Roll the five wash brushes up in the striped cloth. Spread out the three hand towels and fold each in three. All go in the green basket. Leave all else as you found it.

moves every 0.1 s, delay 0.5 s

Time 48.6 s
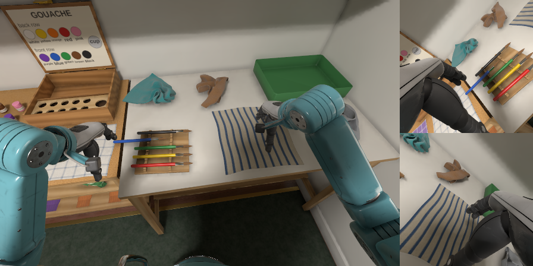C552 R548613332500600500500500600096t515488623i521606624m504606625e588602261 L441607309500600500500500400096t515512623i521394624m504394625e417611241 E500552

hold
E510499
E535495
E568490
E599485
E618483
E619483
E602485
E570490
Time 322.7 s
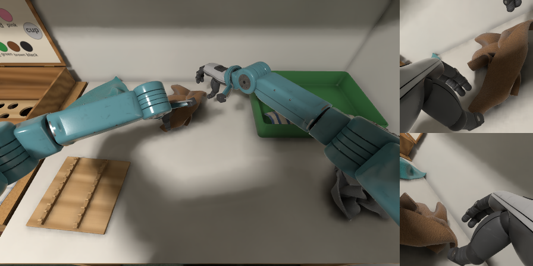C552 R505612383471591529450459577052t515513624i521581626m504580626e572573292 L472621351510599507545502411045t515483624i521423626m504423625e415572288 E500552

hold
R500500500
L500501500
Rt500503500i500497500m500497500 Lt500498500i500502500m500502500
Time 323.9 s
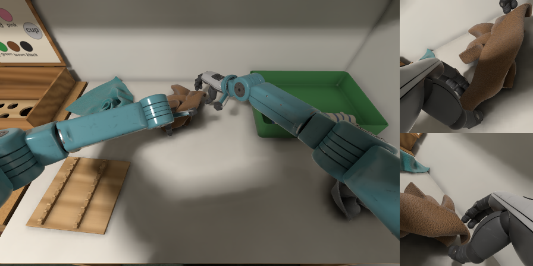C552 R504620384471591529450459577047t515516624i521578625m504578626e567575291 L473629351510599507545502411036t516477624i521428625m504425625e416575287 E500552

Rt500501500i500499500m500499500 Lt500501500i501500500m500503500
Rt500506499i500495499m500497499 Lt500501500i500501500
Rt500498501i500499501m500499501 Lt500499500m500501500
Rt500501500i500498500m500499500 Lt501491498i499505499m500501499
Rt501509498i500494499m500496499 Lt501486497i500508498m500503499
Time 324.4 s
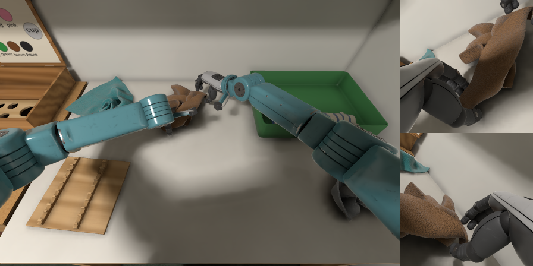C552 R504620384471591529450459577039t515520624i521574625m504575625e567575291 L473629352510599507545502411033t515476624i521429625m504427625e416575287 E500552

Rt501518495i500488497m500493498 Lt501484496i500510498m500505499
Rt502522493i499486496m500492498 Lt502481493i500513496m500507498
Rt501517495i499489497m500493499 Lt501485494m500506498
Ri500492498m500494499 Lt501489496i499508498m500505499
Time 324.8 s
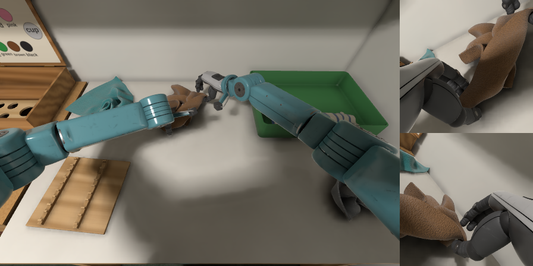C552 R504620384471591529450459577030t515526624i521569625m504572625e567575291 L473629351510599507545502411028t515474624i521431625m504429625e416575287 E500552

Rt501510496i500491497
Rt501512496i500489497m500496500 Lt501488496i499510497m500504500
Rt501512495i499488496m500496499 Lt501487495i500512496m500505499
Rt501513495i499487496 Lt501486494
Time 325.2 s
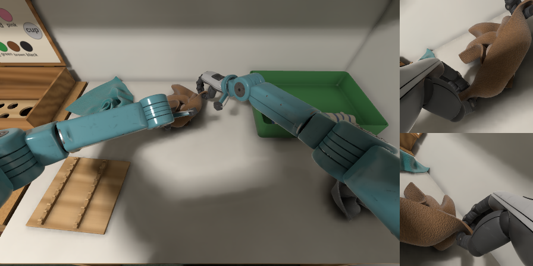C552 R504620384471591529450459577005t517542620i521559623m504565623e567575291 L473629351510599507545502411003t517457620i521441623m504436623e416575287 E500552

Rt501514494i499486495m500496499 Li500513496m501505499
Rt501515494 Lt501485494
Ri500485495 Li499514495
Lt501484493m500506498
Rt501516493i499484494m501497499 Lt501484493
Rt501517493 Li499515495
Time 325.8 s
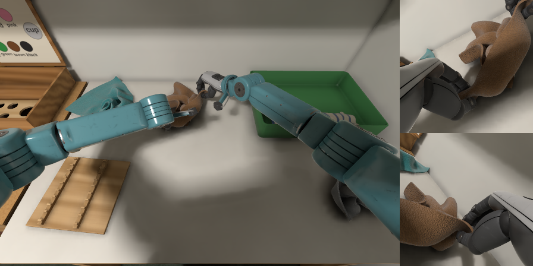C552 R504620384471591529450459577000t516543621i520559624m504557622e567575291 L473629351510599507545502411000t517456621i521442624m504440624e416575287 E500552

Ri499484494
Lt501483493i499515494m500506498
Rm500496499 Lt501482492i499515494
Rt501518492i499483493 Lm500506498
Li499516493m500507497
hold
Rm500496499
R500498500i497483493 L500498500
R502489497500501500500 L501486499502501501500
R505478494500503500500i498482493 L501472499503502502500
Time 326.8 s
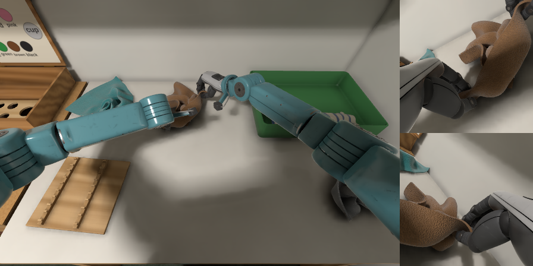C552 R504620384471591529450459577000t518543622i523559625m504555623e567575291 L473628351510599507545502411000t517456622i521442625m504441624e416575287 E500552

R508472492500504500500 L501467498504502502500t501481491
R508473491500504500500t501519492 L501468497504502502500
R509475489500504500500e521499496 L502470497505503502500e494487504
R510476488501505501500t501520491i498482493m500496498e521500495 L502471497506505502500e494486504
R512477487501506501500 L503473496505505502500
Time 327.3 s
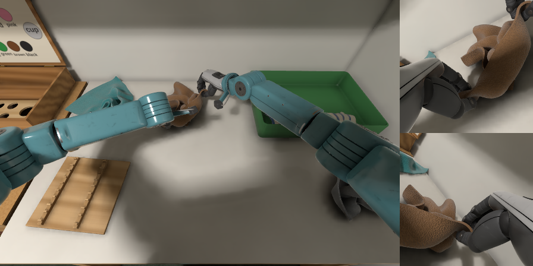C552 R505617383471591529451459577000t517543622i521559625m504554623e569575291 L473625351509599509544504410000t517456622i521442625m504442624e416574287 E500552

R513478485500506501500 L503474495505505502500
R514479484500506501500i498481492 L503475495506505502500
R514479483501506501500 L503476495506505502500
R514479482501506500500 L504476494505505502500
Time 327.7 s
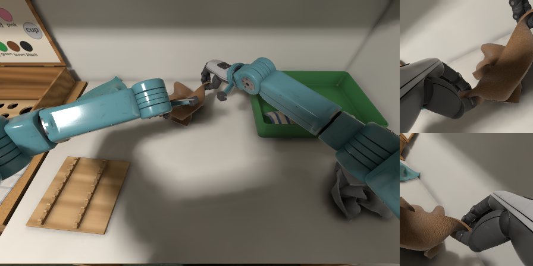C552 R508605379473591532456459580000t517543622i522559626m504554623e578575290 L473611350507598516540512409000t517456622i521442625m504442624e414569289 E500552

R513479482500506500500 L504475494505505502500
R512479483500507501500 L504476495506505502500e496487502
R511479482501507501500 L503476495506505502500
R509478482501507500500 L503475495505506502500
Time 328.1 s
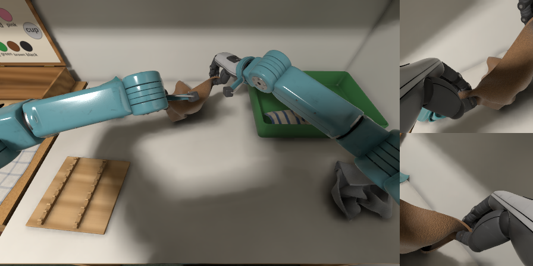C552 R514596373474590535465457583000t516543622i519559626m504554623e586576286 L475600348506597524533521408000t517456622i521442625m504442624e411565290 E500552

R508478482501507500500 L503475495505506502500
R507477481501507500500 L503475496505506501500
R507477481501507500500 L503475496505507501500
R507477481502507500500 L503475496506507501500
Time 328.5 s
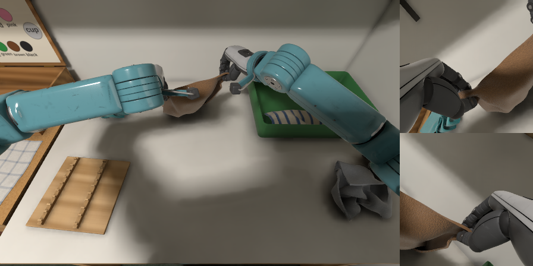C552 R520587365477589539474456586000t515543622i518559626m504554623e592576283 L476589347505595532525530408000t517456622i521442625m504443624e409561290 E500552

R507477480502508500500 L503475496506506501500e494487500
R506477479501508500500e501491505 L503475496505506501500e495486500
R505477479501507500500 L503475496505506501500e495488499
R504477479502507500500 L503475496506506501500e495489499
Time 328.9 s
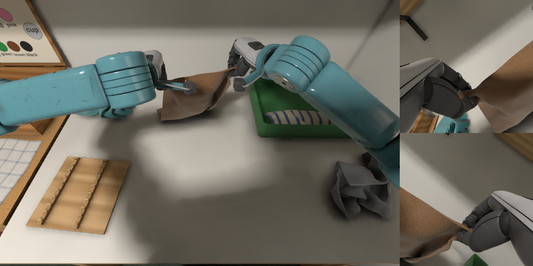C552 R523577357481588543483454587000t515543622i518559626m504554623e595576282 L477578345506592538516537408000t517456622i521442625m504443624e407556290 E500552

R503478480502507500500 L503476496505506501500
R502486488 L502485498503504501500t501482492
R501495496500502500500m501495498
Lm501505498
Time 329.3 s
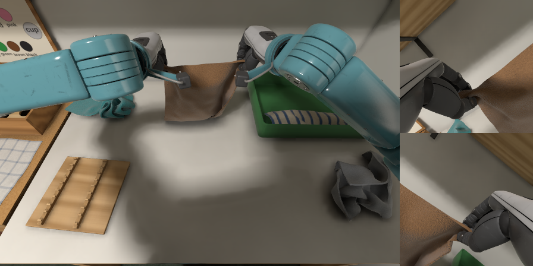C552 R526567348485587547493452587000t515543622i518559626m504554623e596573283 L479567343508589545507545411000t517456622i521442625m504443624e405551290 E500552

hold
hold
hold
hold
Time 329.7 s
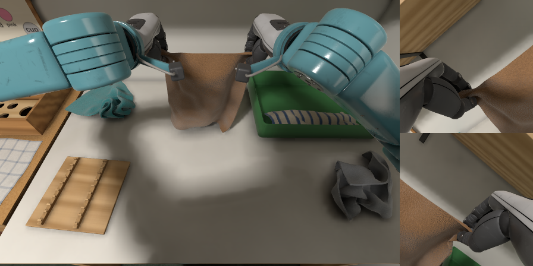C552 R528559342489586550500450586000t515543622i518559626m504554623e595570285 L480559342510586550500550414000t518456622i521442625m504443624e403547290 E500552

hold
hold
hold
hold
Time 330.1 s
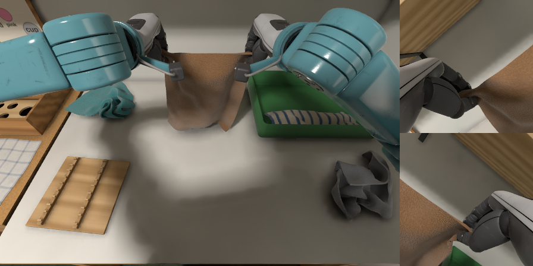C552 R528559342489586550500450586000t515543622i518559626m504554624e594570286 L480559342510586550500550414000t518456622i521442625m504443624e403547290 E500552

hold
hold
hold
R499494509 L500494509
R499489517 L501489517
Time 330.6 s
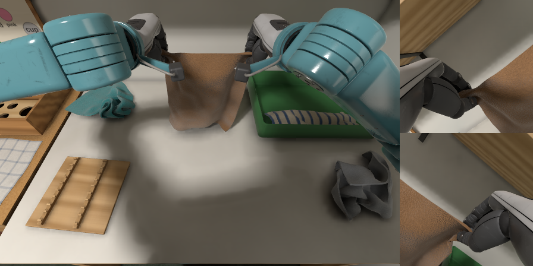C552 R528559342489586550500450586000t515543622i518559626m504554624e594570286 L480559342510586550500550413000t518456622i521442625m504443624e403547290 E500552

R499487521 L501488521
R499489521 L501489521
R499492521 L500492522
R500495523 L500496522
R500499525 L500498525e504497502
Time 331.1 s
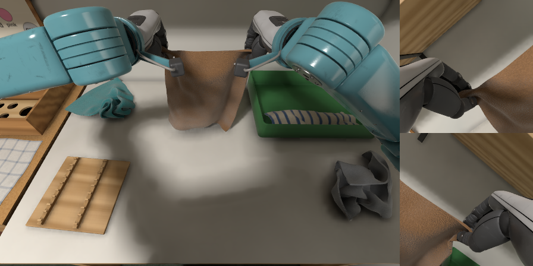C552 R528558344489586550500450587000t515543622i518559626m504554624e594569286 L480558345510586550500550413000t518456622i521442625m504443624e404547290 E500552

R500500526 L500500527e506497503
R500501524 L500501524e506499503
R500503519 L500503518
R500506508500500500500 L500505508500500499500
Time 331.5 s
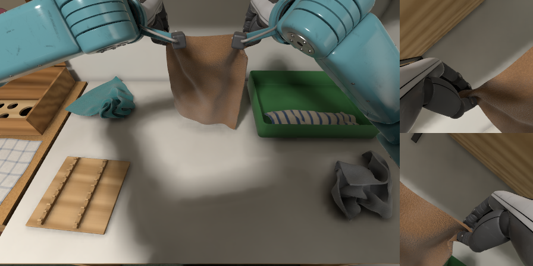C552 R527554352489586550500450587000t515543622i518559626m504554624e591566289 L480554353510586550500550413000t518456622i521442625m504443624e406545291 E500552

R500508498499500500500 L500508498
R500512491499500500500 L500512491499500500500
R500516487499500500500 L500517487498500500500
R500519486498500500500e508509493 L500519486498500500500
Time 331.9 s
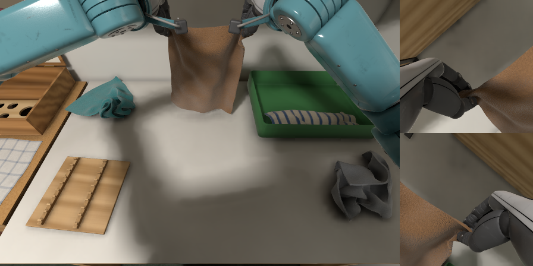C552 R527554364489586549500450587000t515543622i518559625m504554624e588564291 L480554364510586549500550413000t518456622i521442625m504443624e409544293 E500552

R500519485 L500518485
R500518485498500500500 L500518485498500500500
R500518484497500500500 L500518485496500500500
R500518484496500500500 L500518484496500500500e496504497
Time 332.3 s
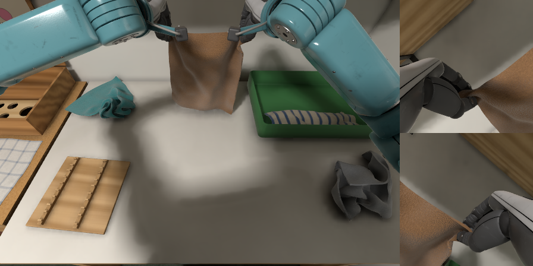C552 R527558363489587548500451587000t515543622i518559625m504554624e588566290 L480558363510587548500549413000t518456622i521442625m504443624e409546293 E500552

R500518483496500500500 L500518482496500500500
R500518481496500500500 L500518481496500500500
R500519480496500500500 L500519481496500500500
R500519480496500500500 L500519480497500500500
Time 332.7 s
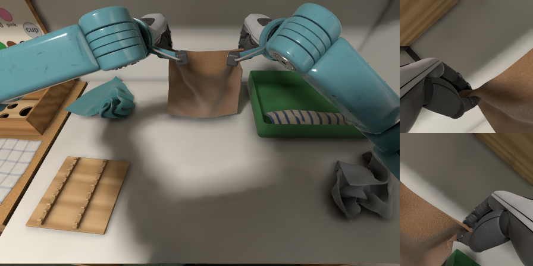C552 R527566356489588546500454589000t515543622i518559625m504554624e591571287 L480566357511588546500546411000t518456622i521442625m504443624e406550291 E500552

R500520480496500500500 L500519479497500500500
R500519479497500500500 L500519479496500500500
R500519479497500500500 L500520479496500501500
R500520479496500500500e506507491 L500520479496500501500e498507496
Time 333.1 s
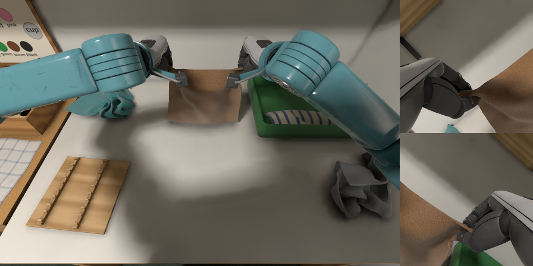C552 R527574348489590541500458591000t515543622i518559625m504554624e593575283 L480574349511591541500541409000t518456622i521442625m504443624e405553290 E500552

R500520479496500499500 L500520479497500500500e497507496
R500519480496500500500 L500519480497500500500
R500520480496500500500 L500519480496500500500
R500520480496500500500 L500519480496500500500
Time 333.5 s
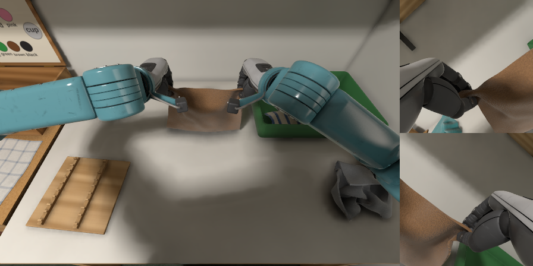C552 R527583339489592537500463593000t515543622i518558625m504554623e595580279 L480583340511592537500537407000t518456622i521442625m504443624e403558288 E500552

R500520479496500500500 L500520479496500500500
R500520478496500500500 L500521478496500500500
R500521478496500500500 L500521478496500500500
R500521479496500499500 L500522478495500500500e500510496
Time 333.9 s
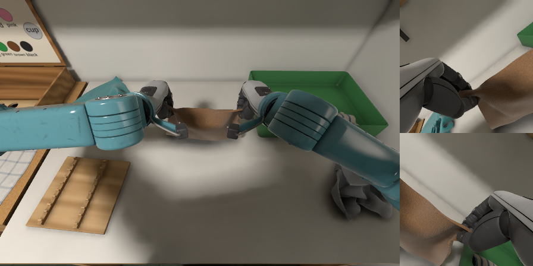C552 R527591330489594532500468595000t515543622i518558625m504554623e598583275 L480591331510594532500533405000t518456622i521442625m504443624e402561286 E500552

R500521479496500499500 L500521479495500500500e500509496
R500521479496500500500 L500521479496500500500e501511494
R500520479496500500500 L500520479496500500500
R500519480495500500500 L500519480496500500500
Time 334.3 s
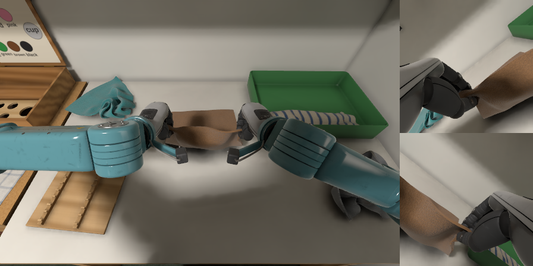C552 R527600321489596527500473596000t515543622i518558625m504554623e599588269 L480600321511596527500527404000t518456622i521442625m504444624e402567284 E500552

R500519481495500500500e503505490 L500518481496500500500
R500517483496500500500e503504491 L500517483496500500500
R500515485496500500500e502504491 L501515485496500500500
R500513486496500500500e502504492 L501513486496500500500
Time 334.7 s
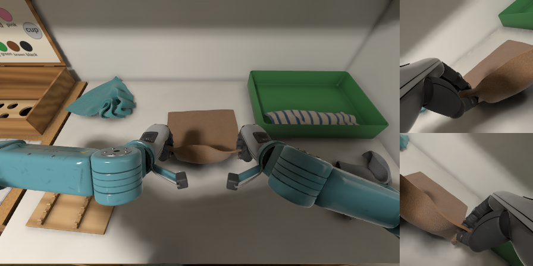C552 R527609312489597521500479598000t515543623i518558625m504554623e601591264 L480609312511597521500521402000t518456622i521442625m504444624e402571281 E500552

R500512487497500500500e502503492 L500512487497500500500
R500512489497500500500e501503493 L500512488497500500500
R500511489497500500500e501503493 L500511489497500500500
R500510490497500500500e501503494 L500510490497500500500
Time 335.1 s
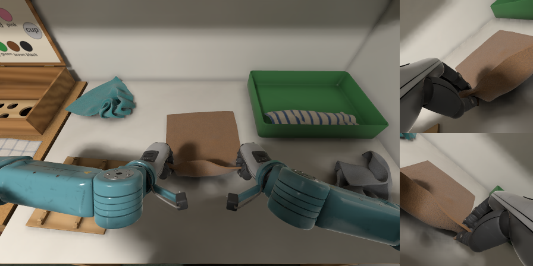C552 R527617304489598515500485599000t515543623i518558625m504554623e602594259 L480617304511598515500515401000t518456622i521442625m504444624e402576278 E500552

R500509491497500500500e501502495 L500509491497500500500
R500508492497500500500e500501496 L500508492497500500500
R500507493497500500500 L500507493497500500500
R500505496 L500504496
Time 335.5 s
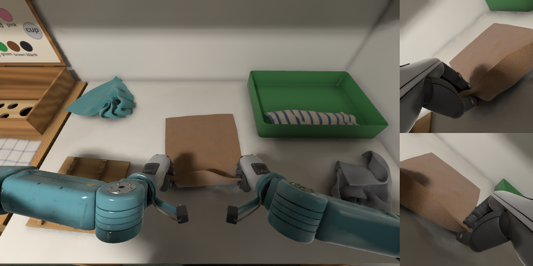C552 R527622298489599510500490599000t515542623i518558625m504554623e603595255 L480622298511599511500511401000t518456622i521442625m504444624e402579277 E500552

hold
Ri502482493
R501502499
Rt503522490
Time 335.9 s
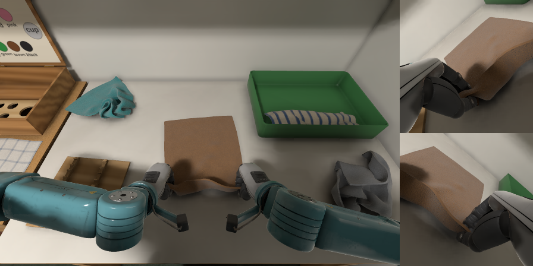C552 R527625294489599507500493600000t515542623i518558625m504555624e603596253 L480626294511599507500507400000t518456622i521442625m504444624e402581275 E500552

hold
hold
R500500502 L500500502 B499500500
R500500505m500496498 L500500504 B497500500
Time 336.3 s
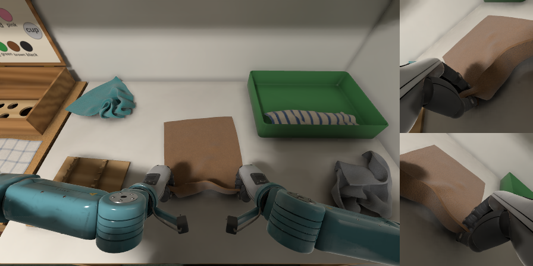C552 R527626294489599506500494600000t516542623i519557625m504554624e603596253 L480626294511599506500506400000t518456622i521442625m504444624e402582275 E500552

R500500507 L500500507 B493499500
R500500509 L500500510 B490499500
R500500511 L500500512 B488500500
R499500514 L500500513t500481491 B487500500
R499500515 L499500514 B487500500
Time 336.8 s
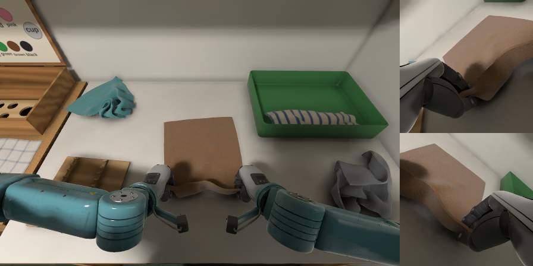C552 R527626294489599505500495600000t517542623i521557625m505553623e603596253 L480626294511599505500506400000t518456622i521442625m504444624e402582275 E500552

R500500514 L500499514e499492505 B486500500
R500500514 L499500514 B486500500
R500500513 L499500513 B487500500
R500500511 L500500511 B490499500
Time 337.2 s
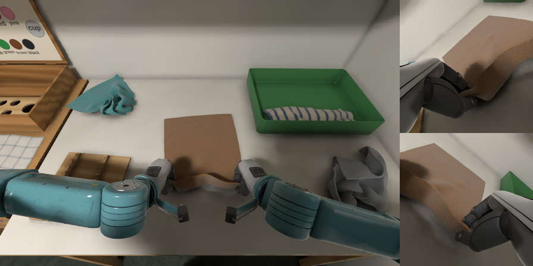C552 R527626298489599505500495600000t517542623i521557625m504553623e603596254 L480626298511599506500506400000t518456622i521442625m504444624e402581275 E500552

R500500509 L500500509 B492499500
R500500506 L500500506 B494500500
L500500503
hold
